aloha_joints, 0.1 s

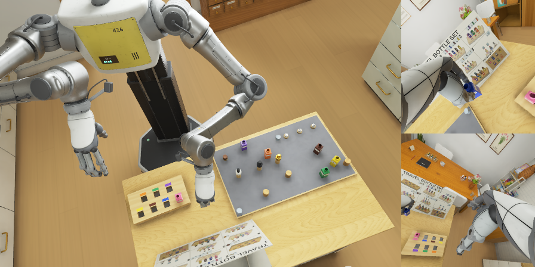R joints 99 42 -65 104 -109 94 -99, 562 11 548, 0 0 -100, 100 0 0, 104, tips 9 -10 133, 25 112 135, 7 113 135, -11 113 131. L joints 22 44 -38 114 20 -75 51, 615 260 202, 0 0 -100, -100 3 0, 11, tips 15 -32 134, 16 -68 135, 7 -49 68, -11 -46 60. Torso joints 874. Base. Camera 951 365 1253, -51 -9 -86, 5 99 -13
[0.392, 0.762, -0.670, 1.984, 0.354, -1.305, 0.892, 0.10, 0.015, -0.032, 0.134, 0.016, -0.068, 0.135, 0.007, -0.049, 0.068, -0.011, -0.046, 0.060, 1.735, 0.729, -1.132, 1.814, -1.900, 1.642, -1.722, 1.00, 0.009, -0.010, 0.133, 0.025, 0.112, 0.135, 0.007, 0.113, 0.135, -0.011, 0.113, 0.131, 0.874, 0.000, 0.000, 0.000]

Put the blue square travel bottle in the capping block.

[0.437, 0.619, -0.734, 1.977, 0.222, -1.456, 1.011, 0.00, 0.015, -0.047, 0.130, 0.018, -0.053, 0.131, 0.007, -0.048, 0.068, -0.011, -0.046, 0.060, 1.735, 0.729, -1.131, 1.815, -1.901, 1.642, -1.722, 1.00, 0.009, -0.010, 0.133, 0.025, 0.112, 0.135, 0.007, 0.113, 0.135, -0.011, 0.113, 0.131, 0.874, 0.000, 0.000, 0.000]
